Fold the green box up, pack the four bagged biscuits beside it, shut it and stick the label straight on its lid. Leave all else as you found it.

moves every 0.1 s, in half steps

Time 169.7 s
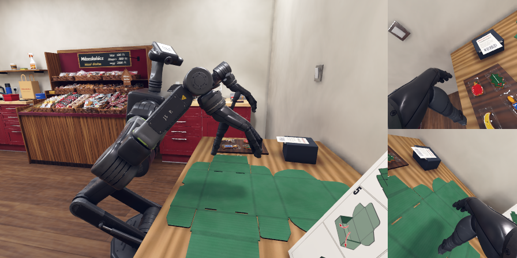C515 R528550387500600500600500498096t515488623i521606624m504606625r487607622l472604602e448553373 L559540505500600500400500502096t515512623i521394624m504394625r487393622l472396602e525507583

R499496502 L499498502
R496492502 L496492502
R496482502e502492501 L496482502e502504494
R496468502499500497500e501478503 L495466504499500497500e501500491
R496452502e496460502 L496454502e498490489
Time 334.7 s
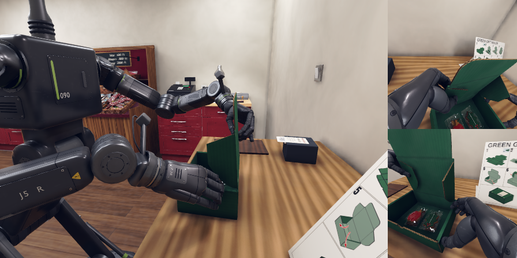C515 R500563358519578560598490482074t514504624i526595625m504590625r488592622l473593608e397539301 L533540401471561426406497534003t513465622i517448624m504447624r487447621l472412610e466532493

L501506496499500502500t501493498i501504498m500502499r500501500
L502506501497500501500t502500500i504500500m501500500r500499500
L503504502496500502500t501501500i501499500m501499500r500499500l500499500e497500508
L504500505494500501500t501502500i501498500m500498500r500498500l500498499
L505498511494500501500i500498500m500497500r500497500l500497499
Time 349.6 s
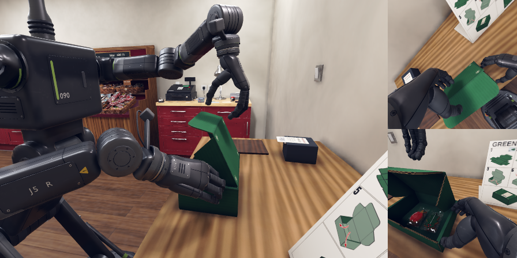C515 R501561360516577561598493484073t515503624i521590626m504591625r488592622l473593608e399539302 L518519389454587516418451529057t515489624i521417625m504417626r487417621l473415610e478486452

L503500507
hold
L502500504
Ri496503499
hold
L495512504
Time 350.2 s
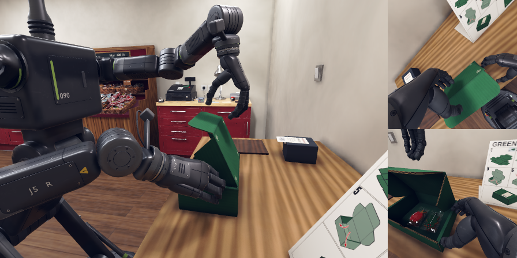C515 R501561360516577561598493484073t515503624i521591626m504591625r488592622l473593608e399539302 L518519390454587516418451529057t515489624i521417625m504417626r487417621l473415610e478486452

L483538508498500499500
L472554513497498493500
L470552513494498487500e510538564
L467542514490500475500e510526576
L463534512488500463500e506524578
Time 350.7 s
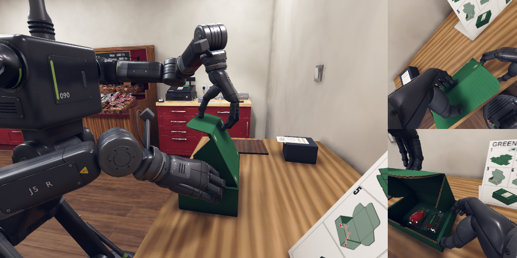C515 R501561360516577561598493484073t515503624i521591625m504591625r488592622l473593608e399539302 L512529392463592513413461530058t515490624i521417625m504417626r487417621l473415610e480494465

L458532513484500456500
L456530512483500453500
L458534513483502453500t500499500
L467536510483502453500e489548546
L477542506482500455500
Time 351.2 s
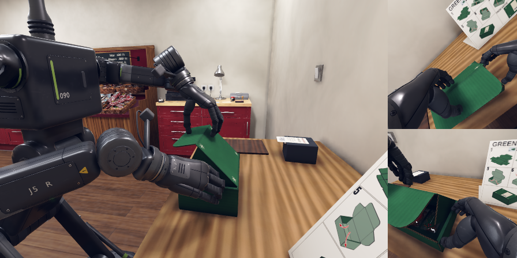C515 R501561361516577561598493484073t515503624i521591625m504591625r488592622l473593608e399539302 L503537394502600500405502533058t515490624i521417625m504417626r487417621l473415610e479503481

L488548504484500456500
L502552501487500465500
L524554497t501498500
L544548491500500500500
Ri497501500 L555540489506500516500
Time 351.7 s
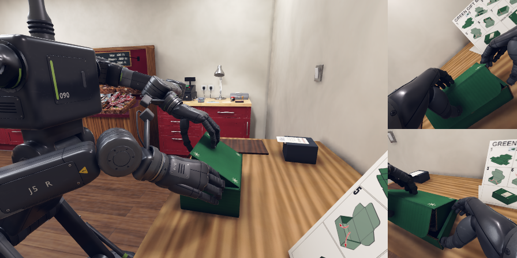C515 R501561360515578561598493484076t515503624i521596625m504591625r488592622l473593608e399539302 L506549394524597492408525531060t514492624i521417625m504417626r487417621l473415610e476513485

Ri497496500 L540530490505500518500t502496500
Ri497494501 L507526497501500506500t502494500
Ri497492501 L483526503499500494500i500502500m500502499r500504500l500503500e496512507
Ri497491501 L482522505t502489500i500505500m500504499r500506500l500505500
Ri497489501 L491518503
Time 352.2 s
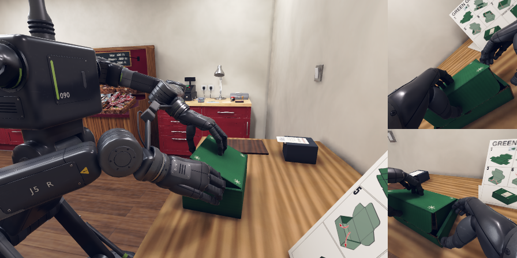C515 R501561360515578561598493484077t515503624i521598624m504591625r488592622l473593608e399539302 L508553393522597493408523532064t514492624i521413625m504411625r487417622l473418610e476514484

Ri497488501 Lt501493500i500509500m500509499r500501500
Ri497487501
Ri496486501
Ri496485501 L496516502m501508500
Ri496484501 L499516502
Ri497483501 L500514500
Ri497483501 L503514499
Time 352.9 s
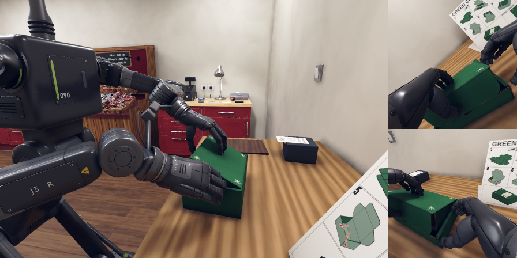C515 R501561360516578561598493483075t515503624i521593625m504591625r488592622l473593608e399539302 L509553393522597493408523532064t514492624i520414625m504412625r487417622l473420610e476514484

L506514499
Ri497485501 L507514497
Ri497484501 Lt501490500i500505500m500505500r500501500
hold
hold
Ri497484500 Lt502483500
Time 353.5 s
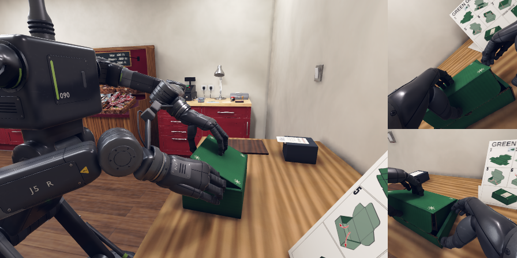C515 R501561360516578561598493483074t515503624i521592626m504591625r488592622l473593608e399539302 L509553393521597493408523532064t513494624i520417625m503415625r487418622l473420610e476514484

Lt503481500m501503500
hold
L502514501501500503500t502485500i501504500m501504500
hold
Lt501489500
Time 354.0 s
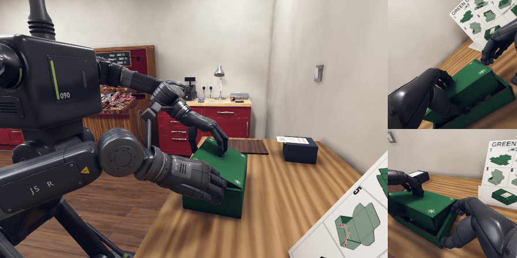C515 R502561360516578561598493483073t515503624i521591626m504591625r488592622l473593608e399539302 L510554393521597492408523531055t515487625i521418625m504415625r487418622l473420610e476514484

Ri497485499 Lt500488500m500502501
hold
hold
hold
hold
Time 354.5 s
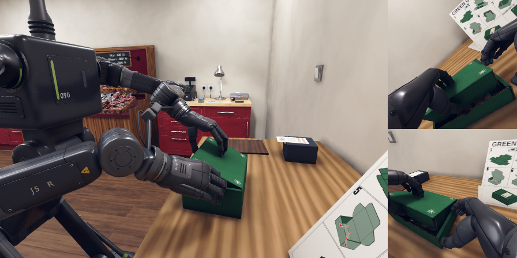C515 R502561360516578561598493483073t515503624i521590625m504591625r488592622l473593608e400539302 L509554393521597492408523531053t515485626i521418625m504415625r487418622l473420610e476514484

Ri497486500 L499508502503504509500t500492499i500502500
L498508503506508516500t500497500i500501500m500501500
L498508503508508520500t500501500i500499500m500499500
L498508503508508520500t500501500i500499500r500498500l500498500
Ri497487500 L494508506511508524500t499499500i500498500m500498500r500497500l500497500
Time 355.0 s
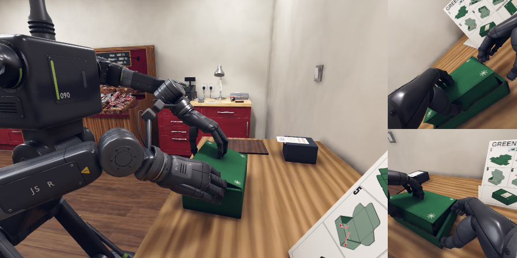C515 R502561360516578561598493483073t515503624i521590625m504591625r488592622l473593608e400539302 L509555393511599496408512536060t515490626i521416625m504414625r487418622l473420610e476513484

L491504506512506529500t500499500i500498500m500498500r500496500l500497500
L487500506514502533500t500503499i500495500m500495500r500495500l500495500
R492520504 L481496507516500534500t500508499i500494501m500493501r500495500
Ri496488501 L473500508514502533500t500506499i500495500r500497500l501497500e506484480
R493516503499502509500 L467508510510502528500m501497500l501498500e503492488
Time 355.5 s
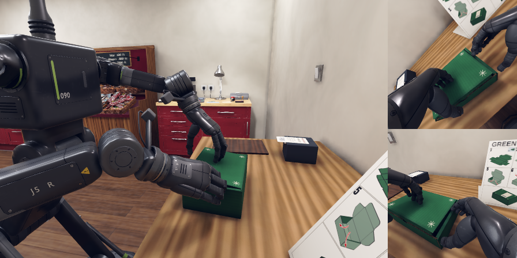C515 R502561360516577561598493483073t515503624i521589625m504591625r488592622l473593608e399539302 L504555395486599506409484538073t515495625i521408626m504404625r487411622l473413610e478509480

R501502498499506509500i496489501 L469516511507500519500i500502500m501500500l500497499
R508484491499510509500 L475522510505500511500t500499500i500504500m501501500l499497499
R505460482498508506500 L487516506504500505500m500502501
R497442479i500502499 L493512503502500504500m500503501
R493456486499502502500i503510499 L496512502m500505502
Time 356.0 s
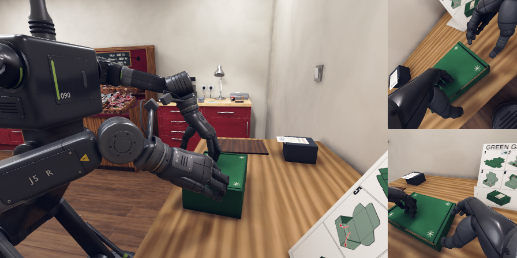C515 R503555357517578560598496478068t515503624i518580626m504591625r488592622l473593608e401537301 L500557396478597510411476538072t515495625i521412625m504403624r487411622l473412610e478510480

R495478497i503511499
Lm501505502
Ri501503500 Lm501505502
Lm501506502
R491482482t500506500i500495500m500495500r500496500l500491501 L491490503
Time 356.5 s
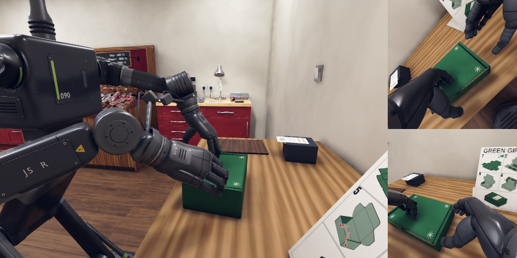C515 R502552356516578560597496478073t515503624i521591625m504591625r488592622l473592608e401536300 L500557396478597509410476538071t515495625i521412625m504405625r487411622l473412609e478510480

R474450445i500495500 L487450501
R465438436494494498500t500506500i500495500m500495500r500496500l500492501 L498420503500500500500m500504501
R469456467485482497500t500505500i500495500m500495500r500496500l500494500 L517414514497498493500m499500499
R478482505477474499500t500505500i500495500m500495500r500496500l500494500 L548444539493498486500
R482488517472470498500t500505500i500495500m500495500r500496500l500495500 L586474566491496477500m500501499e494486568
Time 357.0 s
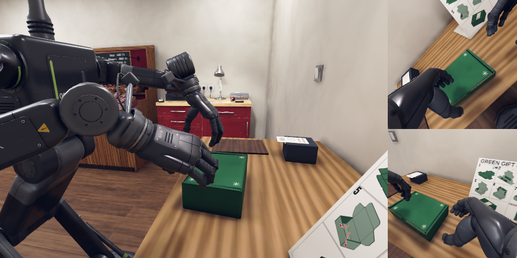C515 R496544347511584552599493490055t515512624i521582625m504583625r488585622l473579609e397528293 L505543400483598507409482537069t515494625i521412625m504410626r487411622l473412609e479503482

R478486519471470497500t500504500i500495500m500495500r500495500l500495500 L606492582488496471500e486494582
R475484517471470497500t500504500i500495500m500495500r500495500l500494500 L606496582488496468500m500502500
R470484516471472497500t500504500i500495500m500495500r500495500 L598494577488496468500
R471484515472472498500t500504500i500495500m500495500r500495500l500495500 L597494574489496466500
R470484516472472498500t500504500i500495500m500495500r500495500l500495500 L597492574488496468500
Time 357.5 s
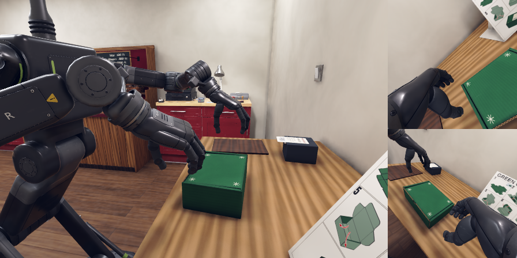C515 R489541350502595532598492517042t515518624i521574625m504575625r488577622l473571609e400523292 L532542419510599497407510535068t515494625i521412625m504412625r487411622l473411609e474504501

R473484516472470498500t500504500i500495500m500496500r500494500l500495500 L599494575488496468500
R472484517473470497500t500504500i500495500m500495500r500494500l500495500 L601494576488494468500
R472486517473470497500t500504500i500495500m500496500r500494500l500495500 L599494575488494468500e480510537
R470486516472470498500t500504500i500495500m500496500r500494500l500495500 L599492575489496466500
R470486516471470497500t499504500i500495500m500496500r500494500l500495500 L597494574489496466500
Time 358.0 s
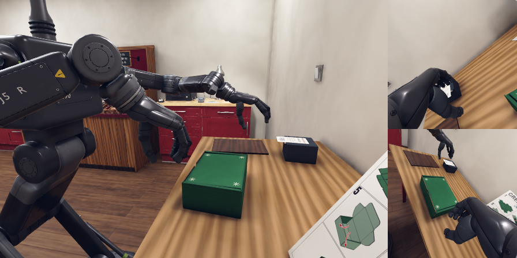C515 R482538353499600509591497542029t516523624i521567625m504568625r488568622l473563609e405519291 L558540437536593489412538529068t515494625i521412625m504412625r487411622l473411609e469507511

R477488513478478497500t499504500i500495500m500496500r500494500l500495500 L576496560489496473500
R487492508488488499500t500505500i500495500m500496500r500494500l500495500 L541498532
Rt500505500i500495500m500496500r500494500l500495500
R498498499t500505500i500495500m500496500r500494499l500495500 L498496499
Rt500505500i500495500m500495500r500494499l500495500
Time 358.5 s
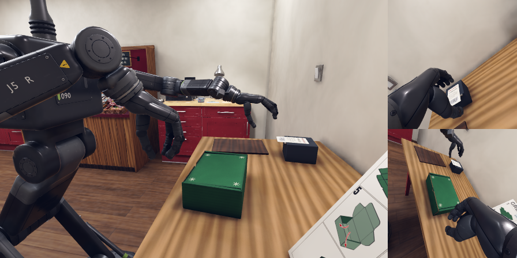C515 R480537354500600501587500549015t515530624i521559626m504562625r488559622l472555609e407518292 L566540443544588486415547526068t515494625i521412625m504412625r487411622l473411609e468510512

Rt500505500i500494500m500495500r500494500
Rt500505500i500494500m500495500
Rt500505500i500494500m500495500r500495500 L497498501
Rt500505500m500495500 L496496499
Rt500505500m500495500
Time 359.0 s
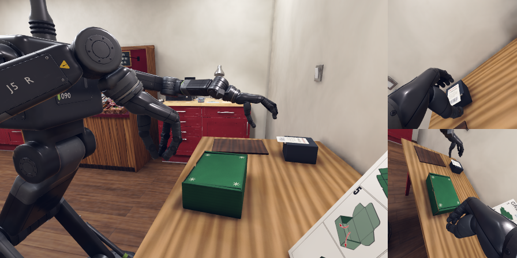C515 R480537354500600501587500549000t515538625i521551626m504554625r488552622l472553609e407518292 L566540443544589486415547526068t515494625i521412625m504412625r487411622l473411609e468510512

Rt500505500m500495500
Rt500502499i500498499m500499500 L497496501
R497498501t501513495i500492497m500497498
Rt503525489i499486494m500494497
Rt505534482i498481490m501491495 L497498501t500501500i500498501m500503499
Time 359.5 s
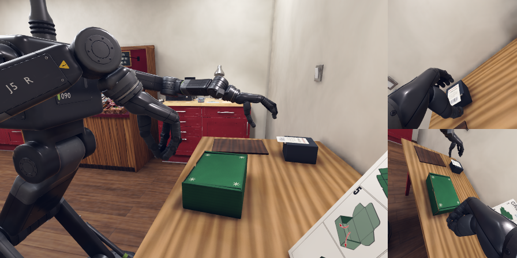C515 R480537354500600501587500549000t514545623i522551626m504550624r488551621l472553609e407518292 L566540443544589486415547526068t515494625i521412625m504412625r487411622l473411609e468510512

Rt505531483 Lt500506500i498493501m500520492r500510499l500503501
Rt505528484i498481491 Lt500512500i496487500m501537475r501536484l503526500
Rt504526484i498482491m500493496 Lt500515499i495486498m502538459r503547459l507548481
Rm499494496 Lt500512498m502523459r503535452l506545457
Rt504525484i500481491m499494497 Lr502513465l503522454
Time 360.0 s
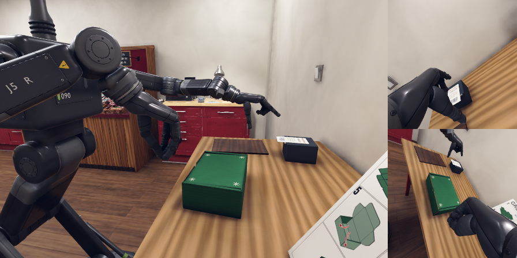C515 R480537354500600501587500549000t513547621i519553626m504550624r488551621l472553609e407518292 L566540443544588486415547526070t515511623i516396624m506456580r490460577l479463580e468510512

Rt504524484 Lm500501491l500502472
Rt505523484i502482491m500494497 Lm500501497l499497488
Rt505521485i502483492m500495497 Lr500500498l500499496
Rt504514491i505489496m500498499 Lr500500498l500499497 B503507499
Rt503506496i506494499m501501501 Lr500500498 B509520498
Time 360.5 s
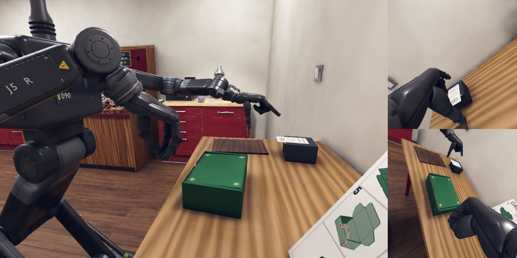C515 R480537354500600501587500549000t512546620i518552625m502549623r488551621l472553609e407518292 L566539443544588486415547526071t515512623i516395624m506457575r490460569l478461560e468510513

Rt501497500i505499501m500503503 Lr500500498 B515533496
Rt500492502i501503501m500503502 B517539495
B516536496
Rt501499501i499499500m501500500 B511525498
Rt503515495i499492497m501495498
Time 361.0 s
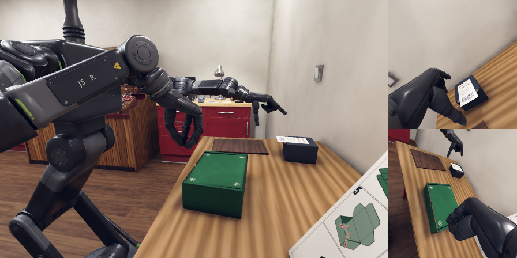C515 R492537372499600500588501548000t513541621i522551626m503552626r488551621l472553609e416518308 L579541459544589485415546527071t515512623i515395624m506457574r490460567l478461560e480510527

Rt505528487i498485492m502492495
Rt504527486m501492495
Rt504516492i500489495m501495497
Rt504507497i505493498m501497499
Rt503498500i505498500m501499500
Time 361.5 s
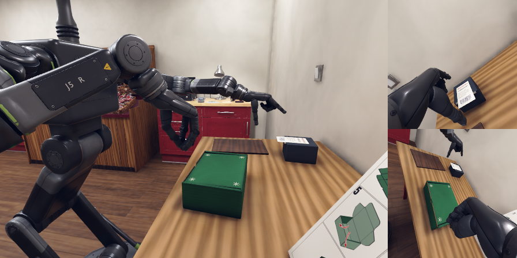C515 R490537368500600501588500548000t513548619i523550625m503552625r488551621l472553609e416518307 L577540456544589485416547527071t515512623i515395624m506457574r490460567l478461560e480510527

Rt501492502i501502501m501500500
hold
hold
Rt501501500i500498500m500499500 L497496498501500498500
Rt500493502i500501500
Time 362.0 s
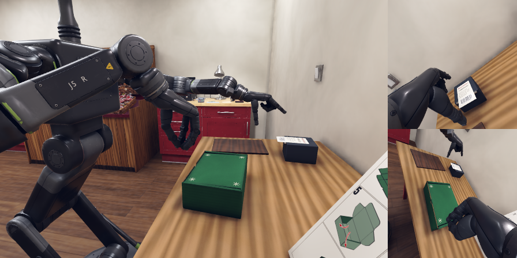C515 R490537369500600501588500548000t514541621i523552626m503551625r488551621l472553609e416518307 L577540456545588486416547527071t515512623i515395624m506457574r490460567l478461560e480510527

Rt500494502i499500500 L499502502498500499500t500496501i499504501
Rt500495502 L499508502498500496500t500490501i499510501
L499514502497500493500t501489501i500512501
Rt501500501i500501500 L499516502497500491500t500487501i500510500
Rt501501501 L502516501495500489500t500488500i500510499
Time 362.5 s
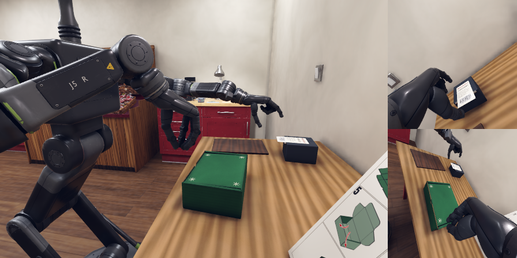C515 R490537369500600501588500548000t514536623i522550626m503551625r488551621l472553609e416518307 L577543456549586484418551526050t515498625i515409626m506457574r490460567l478461560e479513527

Rt501502501i500499500 L502518501498500489500t500488500i500511500
Rt501503500 L502518501498500489500t500489500i500512500
Rt501504500i500502500m501500500 L501518503497500491500t500489500i500513500
Rt501504500 L499518502497500491500t500490500i500511500
L500518500497500491500t500491500i500505500
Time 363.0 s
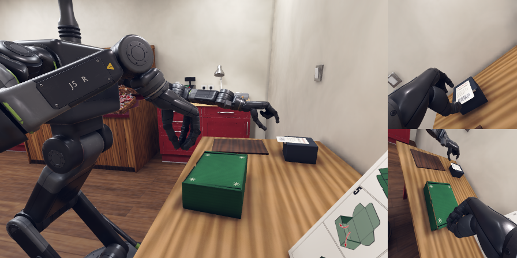C515 R490537369500600501588500548000t515540624i521551625m504551625r488551621l472553609e416518307 L578547456556581482423559525024t515481625i515427625m506457574r490460567l478461560e476519527

Rt500504500 L500518500497500491500t500502500i500502500
Rt501508497i499494498m500498499 L502518501495500489500t501494499i501510498m500500499r500499498l501500499
Rt503521491i498487495m500494497 L501518503496500488500t500498500i500502500m500499500r500499499l501500500
Rt502519492 L501518503498500489500t500493499i500505499
Rt502509497i499493497m500497499 L502516501497500491500t499500500i499497501
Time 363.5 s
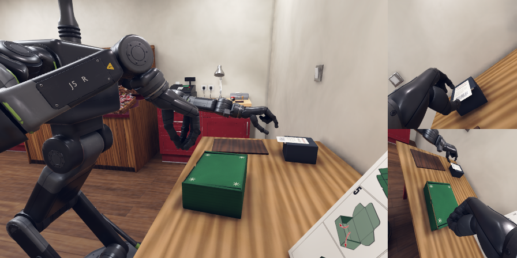C515 R490537369500600501588500548000t514544623i520551626m504549624r488551621l472553609e416518307 L579552456562575479428566524016t515476624i515432625m506456574r490459566l479461559e473528525

Rt501500500i501497499m500500501 L502516501497498491500t500499500
Rt501499499 L502518501497498491500
Rt501500499i501497499 L500518500498500489500
Rm500499499 L501518503498500489500e482534483
L500518500495500489500e482536481
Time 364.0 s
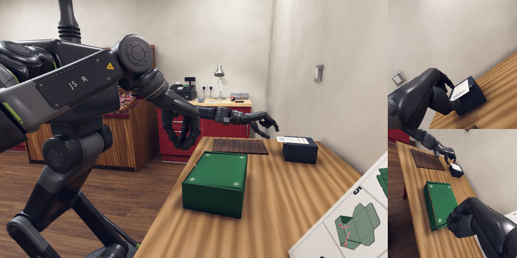C515 R490537369500600501588500548000t514541623i522550625m504549625r488551621l472553609e416518307 L580557457569569478434572521018t515476624i515430626m506456574r490459566l479461559e469536521

L501514503497500491500
L499510502
hold
hold
hold
L517508499t500496500i500505500
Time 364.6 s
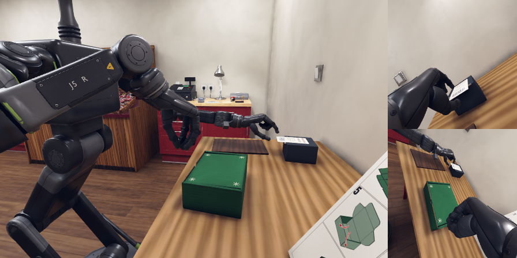C515 R490537369500600501588500548000t514541623i522550625m504549625r488551621l472553609e416518307 L580559457571567477436574521018t515476624i515430626m506456574r490459566l479461559e467541519

Rt501503500i499497499 L533520498500502500500i500506500
L538520494t500496500i500506500
L527512492t500496500i501506500
Lt500496500i501506500
L500498500t500496500i501506500
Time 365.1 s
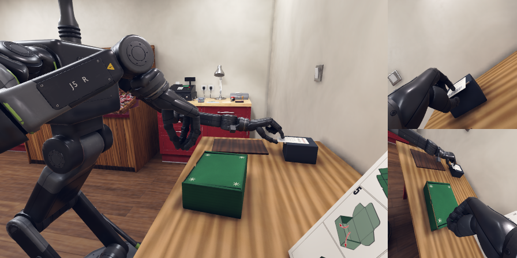C515 R491537369500600501588500548000t514541624i521551625m504549625r488551621l472553609e416518307 L587563455570567476436574521008t515471624i516438626m506456574r490459566l479461559e470542510

L495494504t500496500i501506500
Lt499496500i500506500
Lt499496500i500506499
Lt500496500i500505499
Ri500498499 Lt500497500i500501499
Lt501496499i501506498m500500499
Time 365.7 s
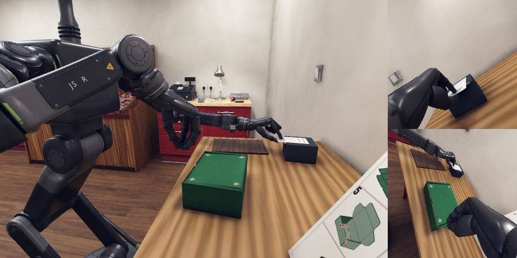C515 R490537369500600501588500548000t514541624i521551625m504549625r488551621l472553609e416518307 L587562455570567476437574521000t515465625i516445626m506456574r490459566l479461559e470542511

Lt501492497i502510496m500500497r500500497l500500498
Li502511497
L497502501t501492497m500500497r500500497l500500497
Ri499497499 Lm500500497r500500497
L497492501m500500497r500500497l501499498
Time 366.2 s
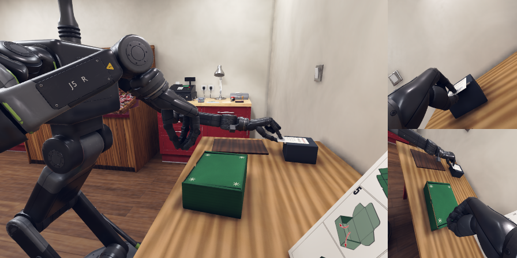C515 R490537369500600501588500548000t515541624i521551625m504549625r488551621l472553609e416518307 L587562455571567476437575521000t515464624i517447626m506456570r490460562l479460556e470542510

L499478502m500500497r500500497l501499498
L500474500
L498470499499500502500t500495499m500500497r500500497l500500498
L496440499502500508500
L492406502504500515500t501494498i501508497m500500497r500499497l500500498
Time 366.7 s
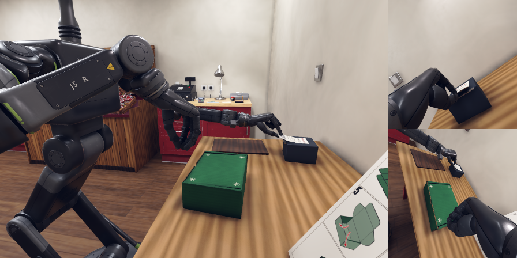C515 R491537369500600501588500548000t515541624i521551625m504549625r488551621l472553609e416518307 L587555455569568476435573521000t515462624i517450625m506456566r490460558l479460553e473536515

L491390506507500522500m500500497l500499498
L491396506508500524500i501506498m500499498
L492396504508500524500r499499499e534368528
L492402502508500524500m500499499l500499499e527380513
L493436503506502516500
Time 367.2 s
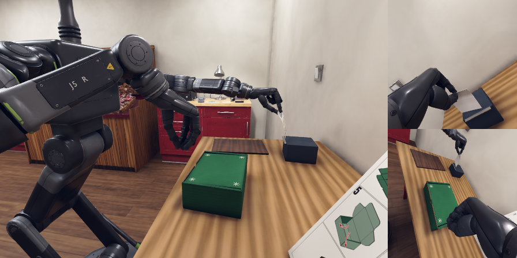C515 R490537369500600501588500548000t515541624i521551625m504549625r488551621l472553609e416518307 L585530456556581482423559525000t515461623i517450625m506455563r490458556l478458551e482505526

L496470499
hold
hold
hold
hold
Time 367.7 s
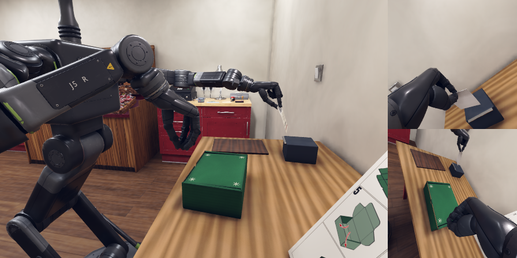C515 R491537369500600501588500548000t515541624i521551625m504549625r488551621l472553609e416518307 L585527456553583482421556527000t515461623i517450625m506455562r490458556l478458551e483501526

hold
L497496498
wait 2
Rt501502499
hold
Ri500498499
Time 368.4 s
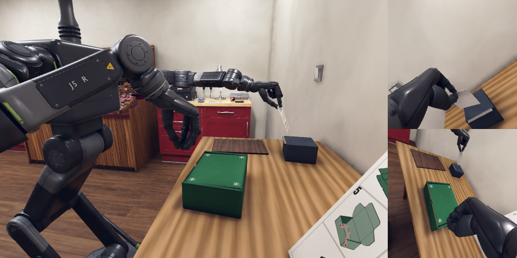C515 R490537369500600501588500548000t515541624i521551625m504549625r488551621l472553609e416518307 L585527456553583482421556527000t515461623i517450625m506455562r490458556l478458551e483501526

R506500499500496500500 L481500482498498499500t502494499r500499500
R517502497500488500500 L448500451497496501500
R525504495500482500500 L423502425496494499500
R529506493500478500500 L413500414496492499500
R529506493500478500500i500497500 L413504411494492498500e509526468
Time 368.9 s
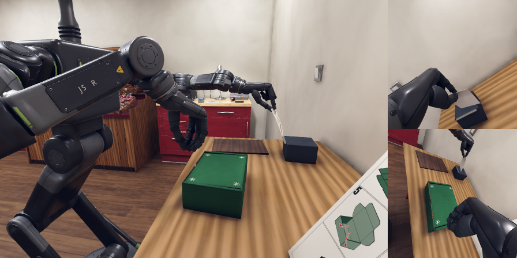C515 R494538368499600501583500555000t515541623i521551625m504549625r488551621l472553609e419519309 L575527446554582482421557523000t515461624i517450625m506455562r490457556l478458551e483506524

R529506493499478497500 L414502412494492498500
R530506494499478497500 L412504413496494499500
R530506494498478499500 L410502414496494499500
R530504494500478500500 L413502414496494499500e514522435
R529504493500478500500 L413504414496494499500e514522425
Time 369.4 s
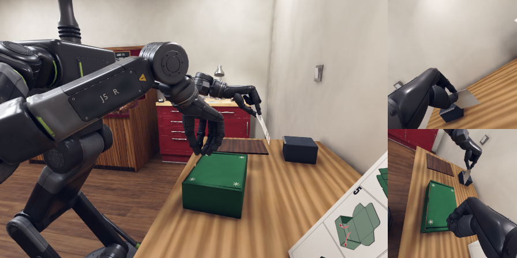C515 R503540366500600500570500572000t515541623i521551626m504549625r488551621l472553609e425519312 L552529421556581481420558515000t515461624i517450625m506455562r490457556l478458551e486512511

R529506493500480500500 L413502414497494498500e512520420
R529506495498480499500 L412502413496494499500t503494498e509522410
R529504495498478499500t501503500i499497499 L415502415496492499500e504520404
R529504495498478499500 L412504415496492499500e497520400
R530506494500478500500 L412504415496494499500e492518396
